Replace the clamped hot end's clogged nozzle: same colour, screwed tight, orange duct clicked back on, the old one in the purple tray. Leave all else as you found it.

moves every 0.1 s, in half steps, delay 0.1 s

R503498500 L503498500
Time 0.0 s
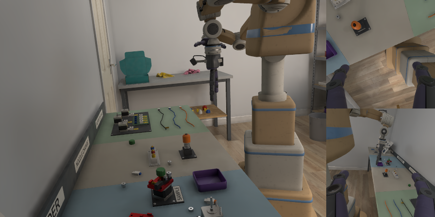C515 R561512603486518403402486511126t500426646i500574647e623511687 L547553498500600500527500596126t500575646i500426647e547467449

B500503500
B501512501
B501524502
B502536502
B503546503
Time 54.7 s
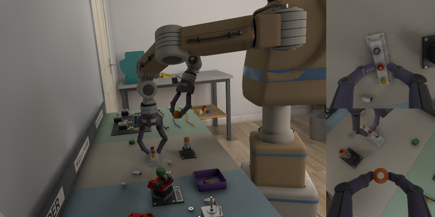C515 R511576518463587467435501576021t500481645i500519645e549503592 L485599480500600500600500495025t500521646i500480647e509504439

hold
hold
L501494498t500495500i500506500
hold
Lt500495500i500506500
Lt500495500i500506500
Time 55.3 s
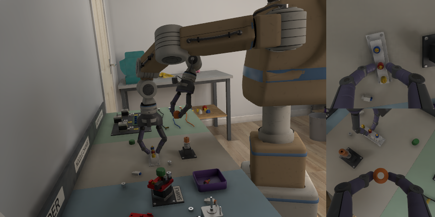C515 R511576518463587467435501576021t500481645i500519645e549503592 L485599480500600500600500495017t500518646i500483647e509504438

L503496500500502500500t500495500i500506500
Lt500494500i500501500
Lt500496498i500508497
Lt500491495i500517492
Lt500486492i500525487
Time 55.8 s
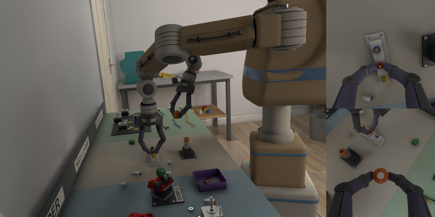C515 R511576518463587467435501576021t500481645i500519645e549503592 L485598480500600500600500494011t500513647i500486648e509503438

Lt500485493i500525487
hold
Lt500490496i500518492
L503494500t500492497i500516493
L503490500t500494498i500512495e501490508
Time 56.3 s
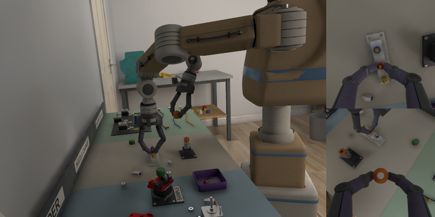C515 R511576518463587467435501576021t500481645i500519645e549503592 L485599480500600500600500494008t500512645i500487647e509503438

L503486500
L501480498
L503474497
L504464498500504500500
L504450498500512500500
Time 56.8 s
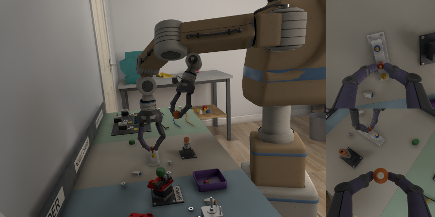C515 R511576518463587467435501576021t500481645i500519645e549503592 L485595480500600500600500494009t500513646i500487647e509500438

L508434499500522500500
L519428503500528500500
L541438503500532500500
L564456504498534499500t500491496i500514494
L583476506498534499500t500490496i500517493e504474495
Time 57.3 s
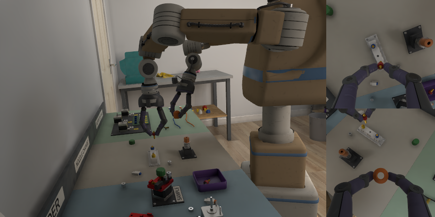C515 R511576518463587467435501576021t500481645i500519645e549503592 L489580480500600501597500474009t500513646i500487647e509490434

L595488511498534499500t500488495i500519492
L593496510500532500500t500487494i500521490
L586498509500530500500t500485493i500523489
L567508506500524497500i500524488
L549516504500520497500t500487494i500521490
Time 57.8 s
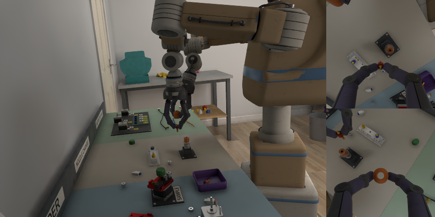C515 R511576518463587467435501576021t500481645i500519645e549503592 L511577482499600500585501447008t500512646i500488647e510486434

L529522503500514497500t500492497i500513495
L510520500500506500500t500494498i500511496
L504512498500502500500
Lt500493497
hold
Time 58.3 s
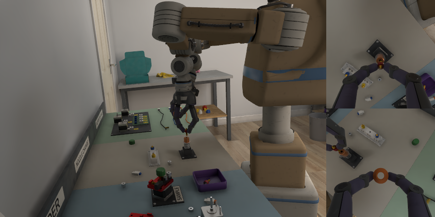C515 R511576518463587467435501576021t500481645i500519645e549503592 L517582483500600500579500438009t500513646i500488647e510489436

hold
L500498500
L499500502
L499504502
L500506500
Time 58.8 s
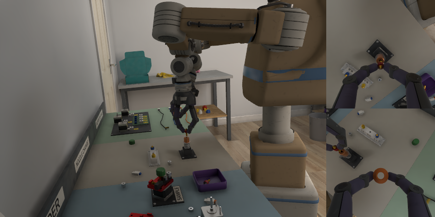C515 R511576518463587467435501576021t500481645i500519645e549503592 L517582483500600500579500438009t500513646i500488647e510489436

L501508498
L501508498
L503508500
L503508500
L503508500
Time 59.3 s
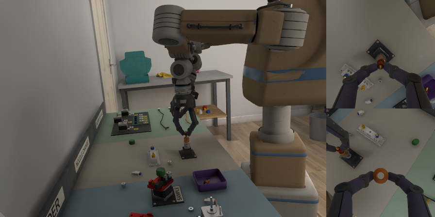C515 R511576518463587467435501576021t500481645i500519645e549503592 L517585483500600500579500438009t500513646i500488647e509491436

L501510498
L503506500
L503496500t500492497i500512495
Lt500491496i500513494
hold
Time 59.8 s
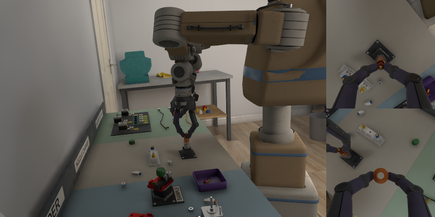C515 R511576518463587467435501576021t500481645i500519645e549503592 L517586483500600500579500438009t500513646i500488647e509492437

hold
Li500513495
hold
Lt500493497i500510496
Lt500498499i500503499
Lt500501500i500499500
L503498500500502500500t500503500i500497500
Lt500505500i500495500
L503498500500500500500
L504498498t500502500i500496500
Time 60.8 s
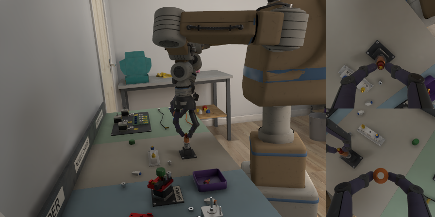C515 R511576518463587467435501576021t500481645i500519645e549503592 L517586483500600500578500438017t500518646i500484647e509492437

Lt500496500i500505500
L504498498i500505500
Lt500496500i500505500
Lt500496500i500501499
Lt500496500i500501499
Lt500501500i500502499
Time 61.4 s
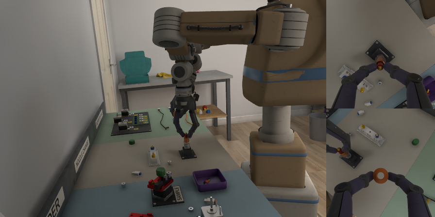C515 R511576518463587467435501576021t500481645i500519645e549503592 L517586483500600500578500438011t500513646i500485647e509493437

L503498500t500495498i500511496
Lt500489495i500520492
Lt500485493i500525488
hold
hold
Lt500486493
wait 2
L503498500500528500500
L503498500500560500500
L503496500500586500500
L503496500500602500500e503480505
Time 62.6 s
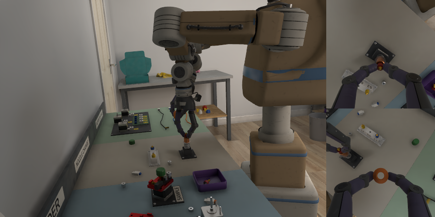C515 R511576518463587467435501576021t500481645i500519645e549503592 L517586483500600500564500424008t500512645i500487646e509492437

L503498500500608500500
L504498498500610500500
L504496498500608500500
L504498498498610499500e505482512
L504498498498610499500
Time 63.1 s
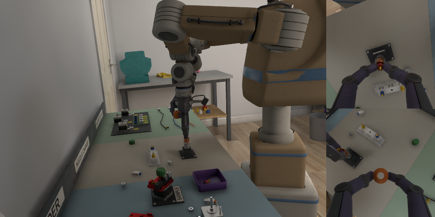C515 R511576518463587467435501576021t500481645i500519645e549503592 L517586483500600501474501403008t500512645i500487646e510488438

L504498498500612500500
L504498498500612500500e507482511
L504496498500608500500
L503498497500612500500
L503498497500612500500e510480513
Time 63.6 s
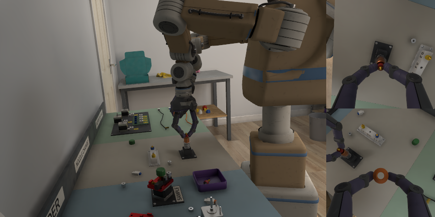C515 R511576518463587467435501576021t500481645i500519645e549503592 L517587484500600500405500469008t500513645i500488646e512482441

L503496497499612502500
L503496497499610502500
L503498497500612500500
L503498497500610500500e500500503
L503496497500610500500
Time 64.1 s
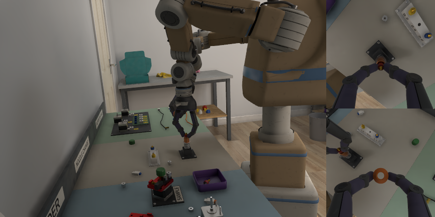C515 R511576518463587467435501576021t500481645i500519645e549503592 L517587484500600500423500564008t500513645i500488646e514478444

L503498497500610500500e497506497
L501498498500612500500
L501498498500610500500e498504499
L501496498500610500500
L501496498500610500500e498506499
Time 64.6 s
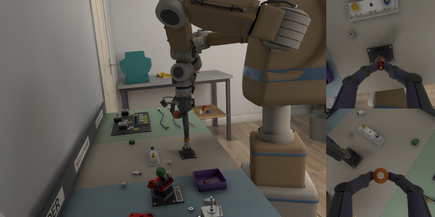C515 R511576518463587467435501576021t500481645i500519645e549503592 L517587483500600500512500599008t500513645i500488646e514478444

L501498498500612500500e497506497
L503498497500608500500t500488495i500517493
L504498498500594500500t500496499i500506498e497508497
L504496498500576500500t500501500i500499500
L501498498500544500500t500504500i500498500
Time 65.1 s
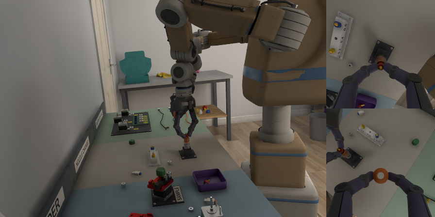C515 R511576518463587467435501576021t500481645i500519645e549503592 L517587483500600500588500547009t500513645i500488646e514478444

L501498498t500505500i500497500
hold
Lt500501500i500497500
Lt500501500i500497500
hold
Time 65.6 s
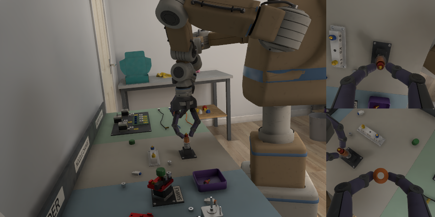C515 R511576518463587467435501576021t500481645i500519645e549503592 L517587483500600500596500529018t500518646i500484647e514478444

L503498500500484500500
L503498500500458500500
L503498500500428500500t500501500
L501498498500406500500
L501496498502396501500
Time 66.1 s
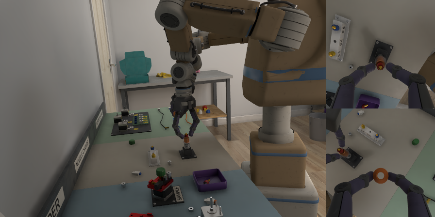C515 R511576518463587467435501576021t500481645i500519645e549503592 L517587483501600500583500555021t500519646i500481647e513480443

L503498497500392503500
L504498498499392502500
L503498500500392500500
L503498500500388500500e494518492
L503498500500392500500
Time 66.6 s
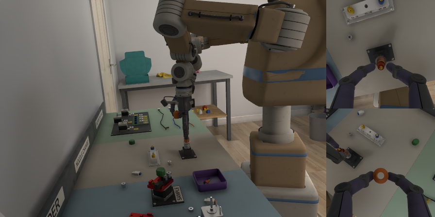C515 R511576518463587467435501576021t500481645i500519645e549503592 L517587483500600500501500600022t500520646i500481647e511485440

L501498498500390500500
L500498500502390501500
L503496500502390501500e498512496
L503496500500390500500
L503498500500392500500
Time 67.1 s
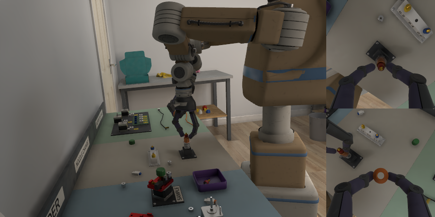C515 R511576518463587467435501576021t500481645i500519645e549503592 L517587483500600501417500556022t500520646i500481647e510489437

L501498498500390500500
L501498498500392500500e500510500
L503498500500392500500e500496503
L503498500500390500500
L503496500500390500500e502498504
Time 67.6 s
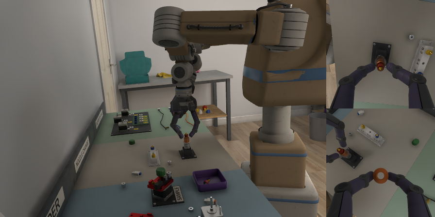C515 R511576518463587467435501576021t500481645i500519645e549503592 L517587483500600500408500462022t500520646i500481647e509492437

L501498498500390500500
L503496500500390500500e500506500
L503498500500390500500e502500504
L503496500500390500500e502494504
L501498498500402500500t500496500i500505500
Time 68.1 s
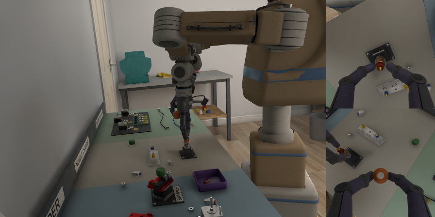C515 R511576518463587467435501576021t500481645i500519645e549503592 L517587483500600500492500400022t500520646i500481647e509492437

L501498498500412500500
L501498498500440500500t500496500i500505500e502504501
L501498498502470501500t500496501i500505500
Lt500496501i500501500
L504496498t500495500
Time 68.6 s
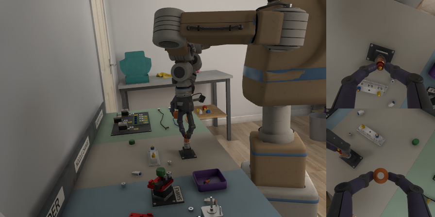C515 R511576518463587467435501576021t500481645i500519645e549503592 L517587483500600500545500411012t500515646i500486647e509493437

Lt500497498i500507497
Lt500492496i500518493
L503498500500516500500t500486493i500526488
L503498500498544499500t500485493i500526487
L501496498498572499500t500485493
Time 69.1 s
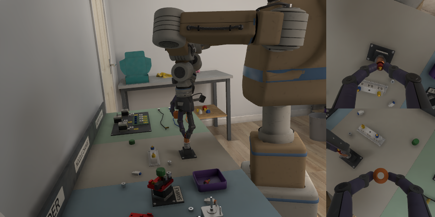C515 R511576518463587467435501576021t500481645i500519645e549503592 L517587483500600501542500409008t500512646i500487647e509493436

L503496497500594500500e503480505
L504498498500606500500
L504496498500608500500
L503496500500610500500
L503496500500612500500e507476511
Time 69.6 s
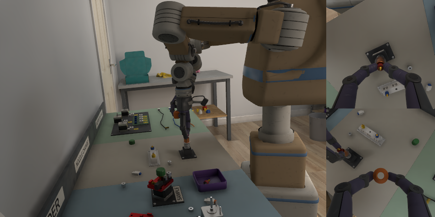C515 R511576518463587467435501576021t500481645i500519645e549503592 L517587483500600500462500407008t500512646i500488647e510489438

L504496498500612500500
L504496498500612500500
L504496498500610500500
L504498498500612500500
L504496498500608500500e510478516
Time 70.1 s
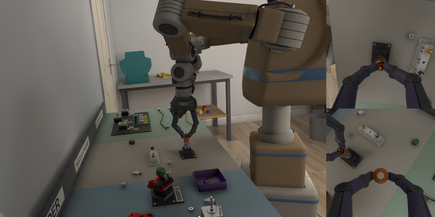C515 R511576518463587467435501576021t500481645i500519645e549503592 L517587483500600500401500483008t500513646i500488646e511484440

L503496497500608500500
L503496497500610500500
L503496497500610500500
L503496500500610500500t500484492i500523488
L501496498500612500500e503498505
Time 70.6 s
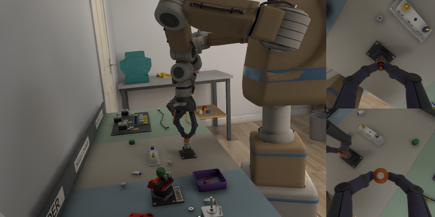C515 R511576518463587467435501576021t500481645i500519645e549503592 L517587483500600500431500573008t500513646i500489646e514479443

L504496498500612500500
L503496497500610500500e498504499
L503496497500610500500
L504496498500608500500e497506497
L504496498500610500500
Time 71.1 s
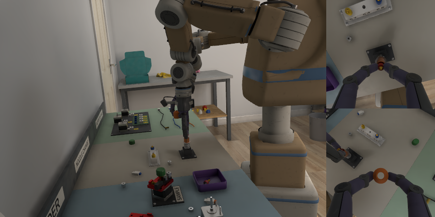C515 R511576518463587467435501576021t500481645i500519645e549503592 L517587483501600500525500597008t500513646i500488646e514478444

L503496497500610500500e500502500
L504496498500610500500e498504499
L504496498500608500500
L503496497500602500500t500492497i500512495
L503496497500586500500t500501500i500501500
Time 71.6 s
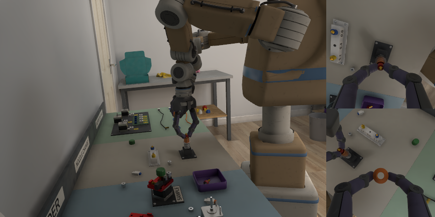C515 R511576518463587467435501576021t500481645i500519645e549503592 L517587483500600500595500532008t500512645i500488646e514478444

L503496497500560500500t500503500i500498500
L503498497500530500500t500504500i500497500
Lt500506500i500495499
Lt500504500i500495499
Li500497500
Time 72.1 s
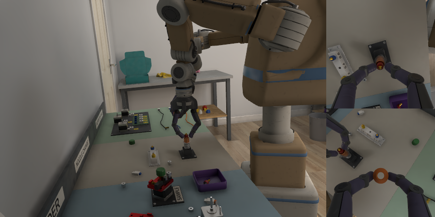C515 R511576518463587467435501576021t500481645i500519645e549503592 L517587483500600500599500487017t500518646i500484647e515476445

hold
L503496500500494500500
L503496500500472500500
L501498498500444500500
L501498498500416500500
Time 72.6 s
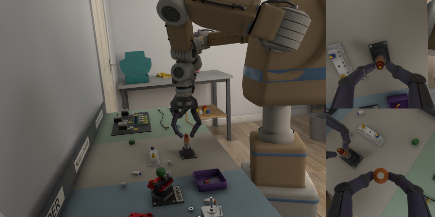C515 R511576518463587467435501576021t500481645i500519645e549503592 L517587483500600500600500496022t500520646i500481647e515476445

L500498500500400500500
L500498500500394500500
L503498500499390502500e494514495
L503498500499390502500
L503498500502390501500
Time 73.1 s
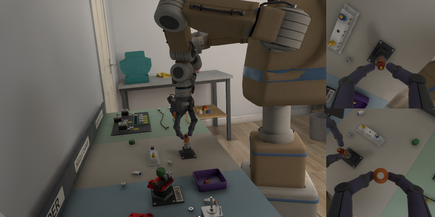C515 R511576518463587467435501576021t500481645i500519645e549503592 L517587483501600500567500574022t500520646i500481647e513480442

L501496498502390501500
L504498498500390500500
L503498500500390500500
L503498500500390500500
L501496498499390502500e497514497
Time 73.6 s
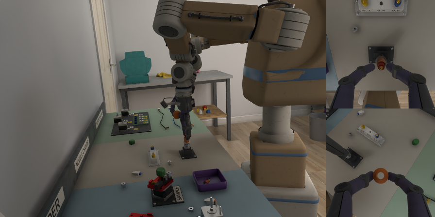C515 R511576518463587467435501576021t500481645i500519645e549503592 L517587483501600500475500597022t500520646i500481647e511486439

L501498498499390502500
L503498500500388500500
L503498500500390500500
L501496498500392500500
L503498500500390500500e497516495
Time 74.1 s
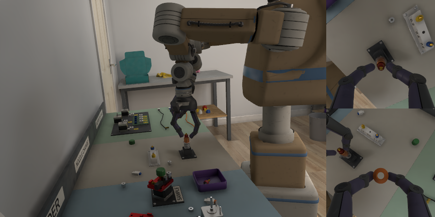C515 R511576518463587467435501576021t500481645i500519645e549503592 L517587483500600500405500531022t500520646i500481647e510491437

L503498500500392500500
L503498500499390502500e499498502
L501498498499390502500
L503496500500392500500e502492504
L503498500502390501500e500494500
